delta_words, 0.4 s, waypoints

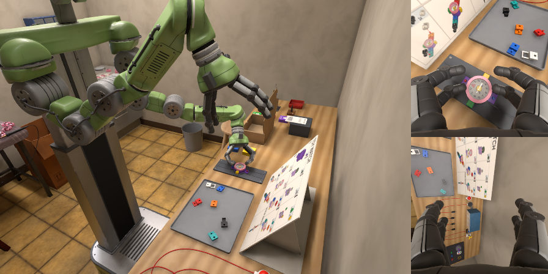R 65 262 498, 42 90 -9, 84 -42 -35, 126, tips 18 -74 147, 18 74 147, -18 74 147, -18 -74 147. L 127 695 847, 1 68 -73, -100 -1 -2, 45, tips 18 30 131, 18 -31 131, -18 -31 131, -18 31 131. Base. Camera 748, -3 53 85, 100 5 0

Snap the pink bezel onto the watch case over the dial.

R right 0 L left 1 down 10 away 1 close 6t500497499i500503499m500504499r500496499 B500500500
